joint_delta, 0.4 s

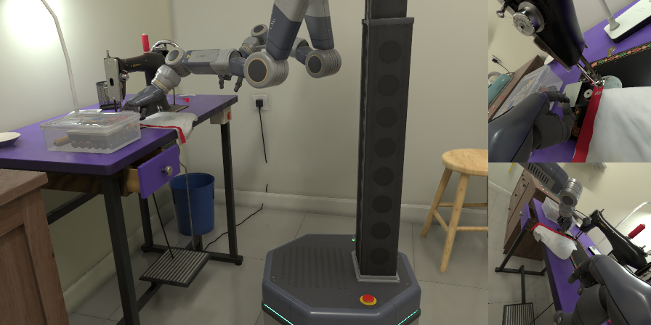R joints 26 -5 15 107 56 -94 -77, 373 -244 827, 21 21 -95, 68 67 30, 31, tips 15 15 124, 15 79 125, 6 44 74, -10 40 66, -21 39 60. L joints -22 29 -7 59 -39 -67 64, 600 87 758, 12 12 -99, -87 -46 -16, 0, tips 33 -78 95, 28 -112 120, 5 -40 64, -10 -37 59, -22 -37 54. Torso joints 582. Base. Camera 107 1309 1067, 14 -94 -32, -99 -13 -5

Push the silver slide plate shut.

R500501500499500500501501t500500500i500500500m500500499r500500500l500500500 L472493499504512516550500t500500500i502504502m500500500r500500500l500500500 B500500500
